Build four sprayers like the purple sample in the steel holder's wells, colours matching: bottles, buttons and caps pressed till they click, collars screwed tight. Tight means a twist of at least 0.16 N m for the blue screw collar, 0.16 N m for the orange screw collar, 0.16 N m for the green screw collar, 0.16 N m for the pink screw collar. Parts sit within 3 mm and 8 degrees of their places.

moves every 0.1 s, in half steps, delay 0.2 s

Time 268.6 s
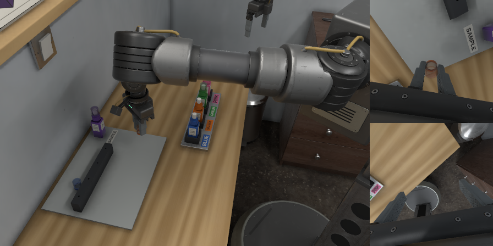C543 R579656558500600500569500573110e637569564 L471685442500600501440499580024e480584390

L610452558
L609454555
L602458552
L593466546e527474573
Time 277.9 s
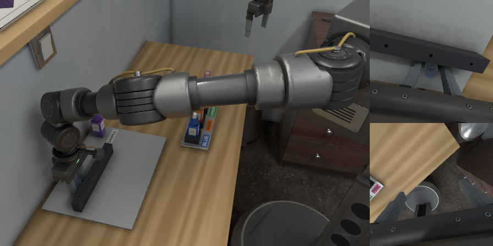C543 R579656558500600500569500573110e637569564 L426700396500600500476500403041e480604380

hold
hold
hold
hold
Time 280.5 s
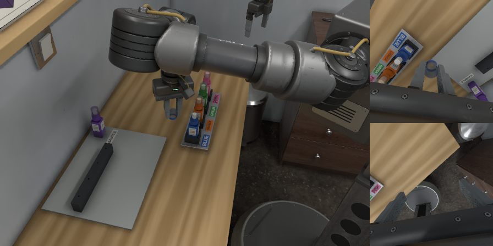C543 R579656558500600500569500573110e637569564 L501665439500600500402499480024e481571388

L555508531500520500500
L534512518500514500500
L519512512500510500500
L507508505
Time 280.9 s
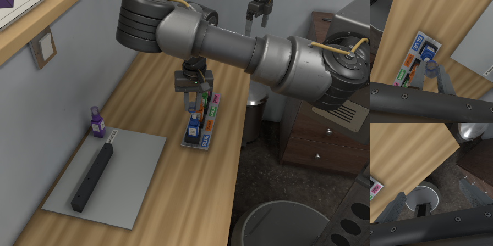C543 R579656558500600500569500573110e637569564 L512666446499600500400499495024e483571400

hold
hold
hold
hold
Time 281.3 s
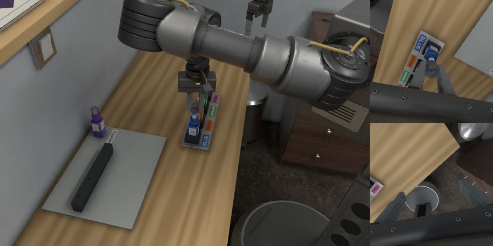C543 R579656558500600500569500573110e637569564 L513667446500600500400500497024e483572401

L500512500
L501526498
L501530498
L500524500
L500520500
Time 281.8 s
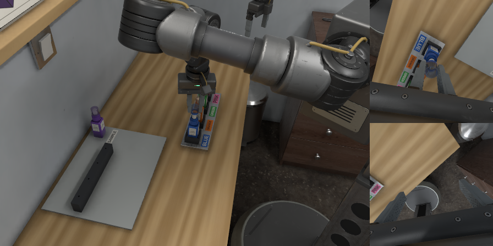C543 R579656558500600500569500573110e637569564 L513670446500600500400500497024e483575402

L500518500
L500512500
hold
hold
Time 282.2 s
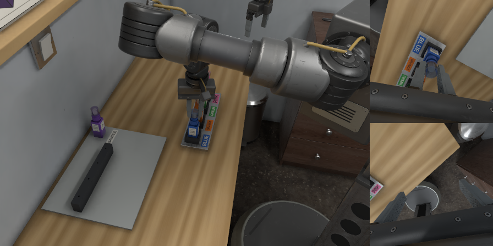C543 R579656558500600500569500573110e637569564 L513674446500600500400500497024e482577402

hold
L500502500
L500506500
L500514500
L500518500
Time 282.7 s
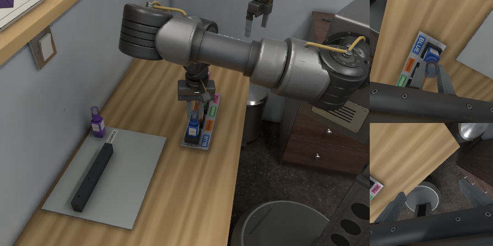C543 R579656558500600500569500573110e637569564 L513675446500600500400500497024e482578402

L500524500
L500526500
L501528498
L501526498
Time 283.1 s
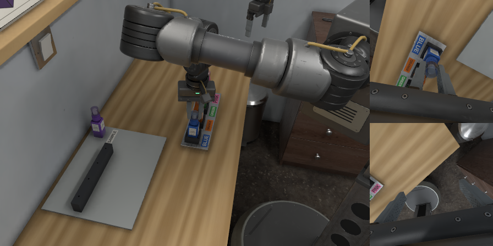C543 R580655557500600500569500573110e637569564 L513676446499600500400499497024e482579402

L501514498e498502499
L501500498e502492501
L501498498
hold
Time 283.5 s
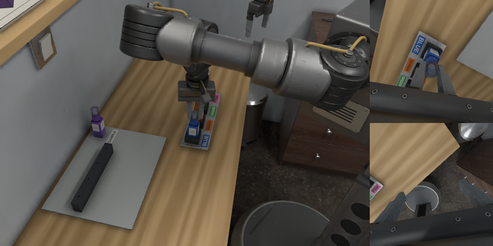C543 R579656558500600500569500573110e637569564 L513676446499600500400499497024e482578402

hold
hold
hold
L500496500500500500536
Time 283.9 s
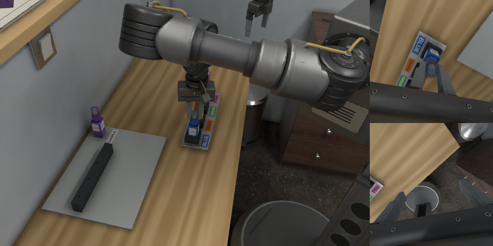C543 R579656558500600500569500572110e637569564 L513675446500600500400500497024e482578402

hold
hold
hold
hold
L500502500
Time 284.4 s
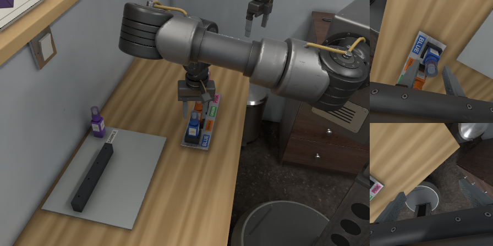C543 R579655558500600500569500573110e637569564 L513675446500600500400500497055e482577402

L500490500
L501472498
L504448501
L509428504
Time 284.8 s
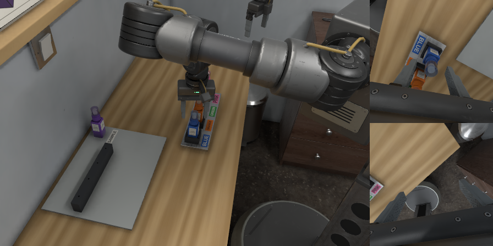C543 R579656558500600500569500573110e637569564 L513674446500600500400500497060e482577402

L522422509
L538430518
L549448524e522452537
L552468525e523464546
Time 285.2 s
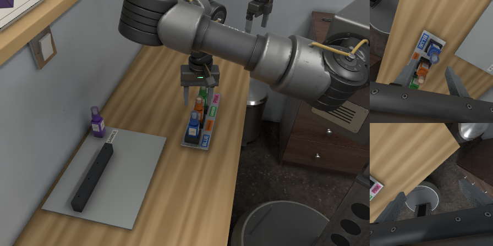C543 R579656558500600500569500573110e637569564 L516660447499600500400499497060e484568401

L547484521e519480544
L536494517e514492536
L522498509e508496523
L511500504
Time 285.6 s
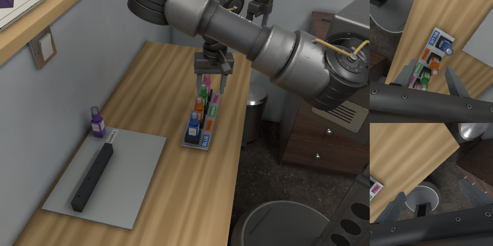C543 R579656558500600500569500573110e637569564 L526654453499600500400499497060e489560411

hold
hold
hold
hold
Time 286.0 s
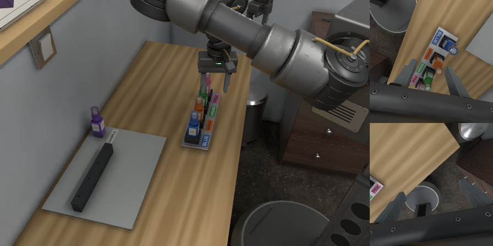C543 R579656558500600500569500573110e637569564 L528654453499600500400499497060e490560413

hold
hold
hold
hold
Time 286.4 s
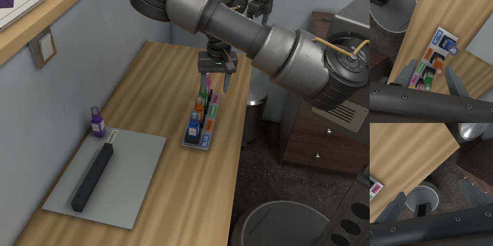C543 R579656558500600500569500573110e637569564 L528654453500600500400500497060e489560413

hold
hold
hold
hold
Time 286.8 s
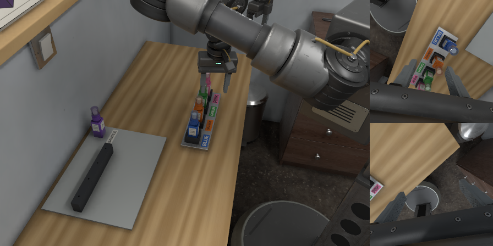C543 R579656558500600500569500573110e637569564 L528654453500600500400500497060e489560413

done
